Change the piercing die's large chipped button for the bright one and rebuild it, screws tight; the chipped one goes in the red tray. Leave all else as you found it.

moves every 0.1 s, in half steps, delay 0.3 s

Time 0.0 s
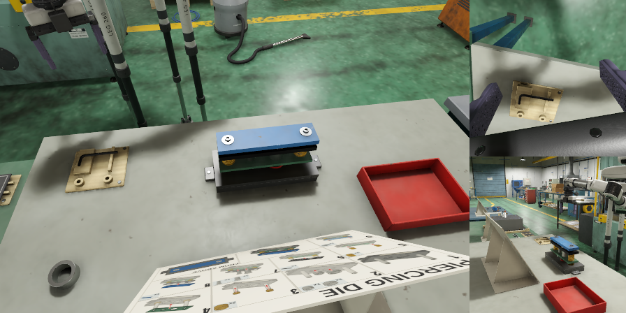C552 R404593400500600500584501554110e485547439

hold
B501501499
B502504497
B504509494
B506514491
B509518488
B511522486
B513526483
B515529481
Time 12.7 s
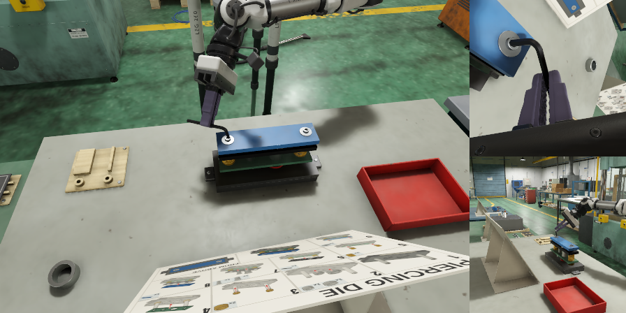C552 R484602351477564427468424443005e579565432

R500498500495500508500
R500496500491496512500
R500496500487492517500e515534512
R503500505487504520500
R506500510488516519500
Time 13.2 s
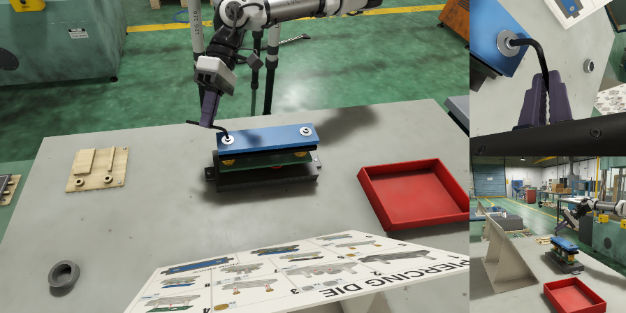C552 R484602351475562425471422445005e581569433

R505500509493510511500
R501502502498496504500
R499502498500492500500
hold
hold
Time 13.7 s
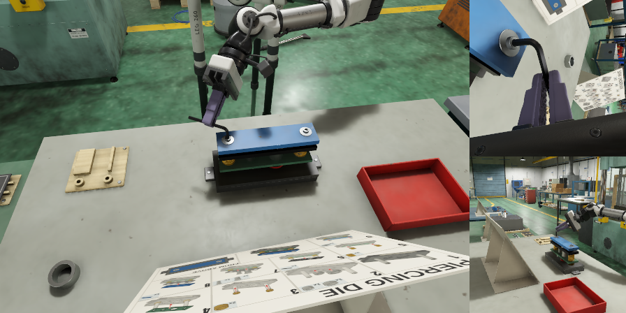C552 R485602352465550421480413454005e585578440

R499500503500500500513
hold
hold
R500500500
R501498502
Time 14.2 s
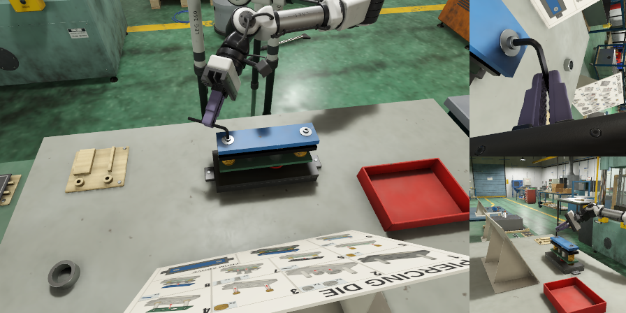C552 R485602352467550420481413454017e585579439

R506492513506500499500
R510486524511500495482
R509486523526500489500e490422499
R505490516542500484500e472398482
R501492509550500478500
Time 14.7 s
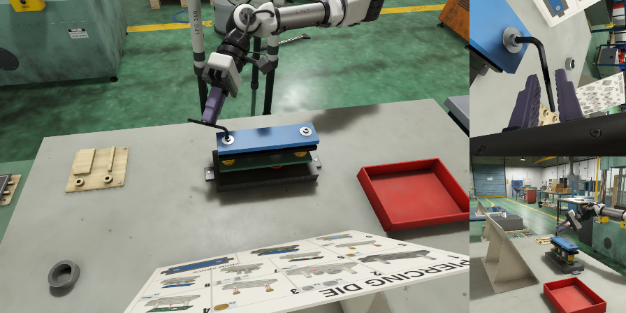C552 R486601355468553422480415450018e586575440

R498494508553500479500
R498496508555500478500
R498496508555500478500
R497498507554500476500
R497500507552498477500e433496433
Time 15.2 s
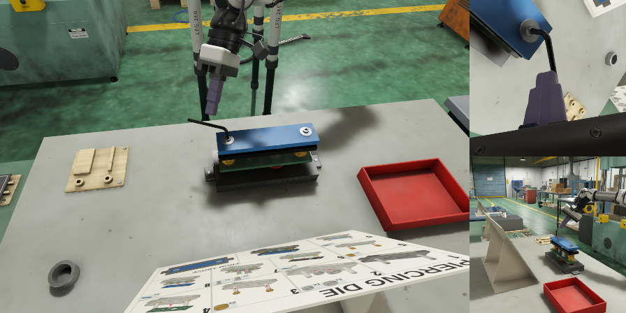C552 R486599358482589457466454418000e575553432

R498506508547498480500e440522434
R498516508540500485500
R500526504524500490500
R498530501510500494500
R493522493
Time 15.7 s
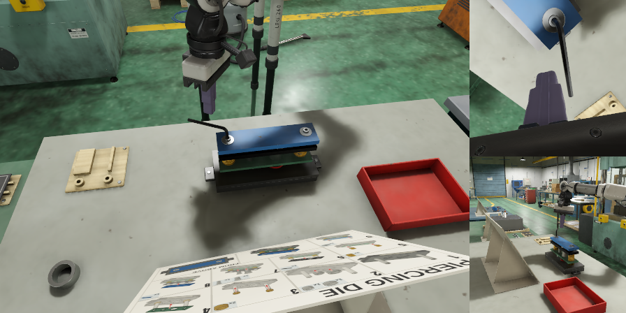C552 R485600360498600495462495407000e559552416

R485508483
R483500480
R486500481
R490500480
R488500477
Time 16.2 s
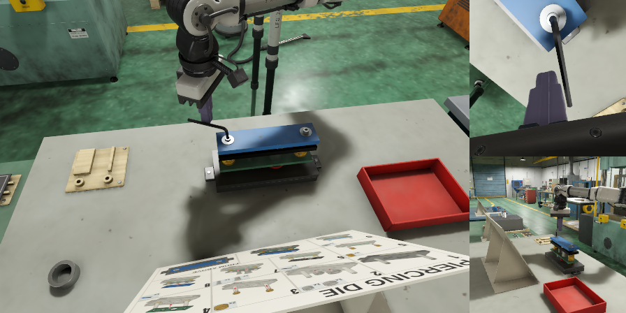C552 R483604357500600500462500407000e554553412

R487502468
R488504462
R494504457
R501504452
R515502453
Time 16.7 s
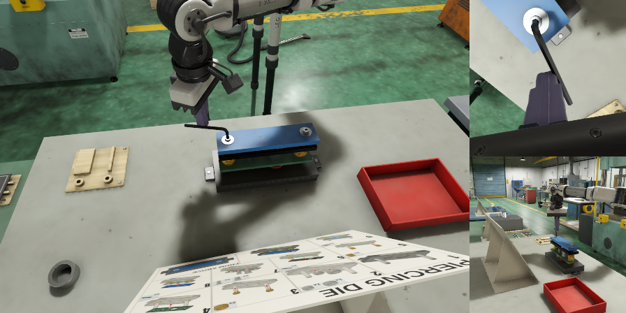C552 R482604352501600501463501407000e550554409

R533500458
R547500466e508498505
R552500475e515496509
R535500485e511498507
hold
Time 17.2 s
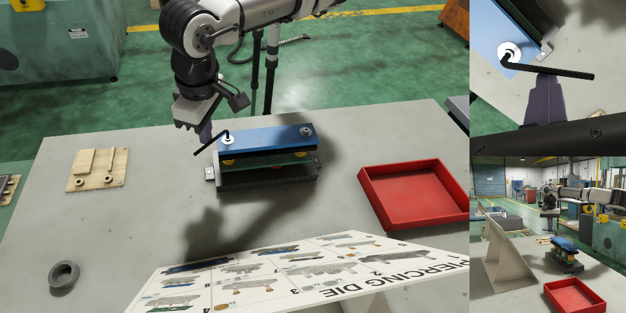C552 R487604341500600500462500407000e548555407

R502500499
hold
R506500501500502500500
R531498504500510500500
R558498514500518500500
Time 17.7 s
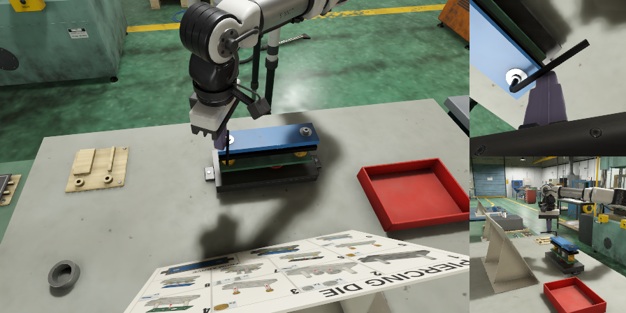C552 R492604339500600500462500407000e549555408

R562500544500524500500
R545500573501526502500
R498498584502524499500
R451498573502524499500
R418500527502524499500
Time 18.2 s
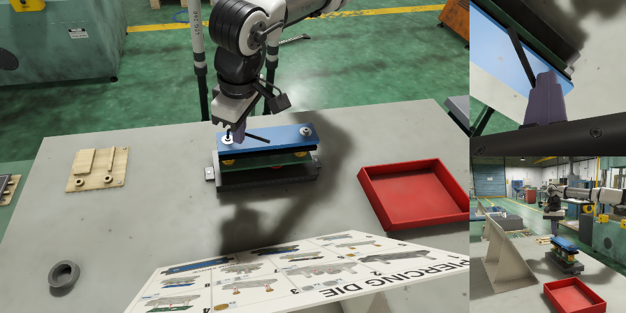C552 R503604348500600499448499415000e561554417

R415500477503524501500
R447500434501526502500
R494502414500526500500
R546500429500524500500
R579500465500524500500
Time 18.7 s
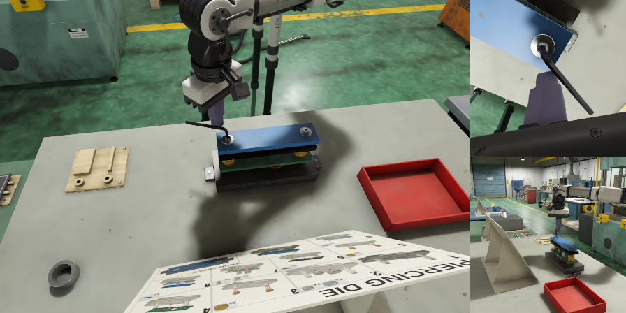C552 R487604350500600500430500429000e553554411

R583500519498524501500
R561500564498524501500
R509498584500524500500
R459498577500524500500e519498516
R423500536500524500500e478504480
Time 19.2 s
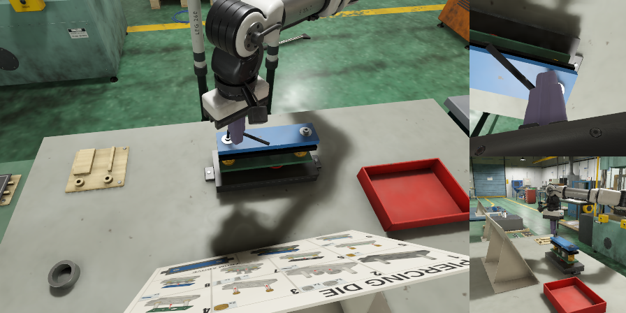C552 R503604347500600500416500446000e561556415

R414500487502524499500
R442500440502526499500
R482500414500526500500
R536500426501524502500
R575500458501524502500
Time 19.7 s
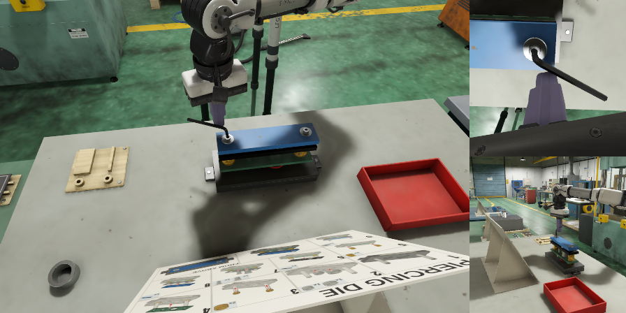C552 R488603351501600500406501467000e554556410

R585500511498524501500
R567500555498524501500
R519500580500524500500
R468498581500524500500
R426500544500524500500
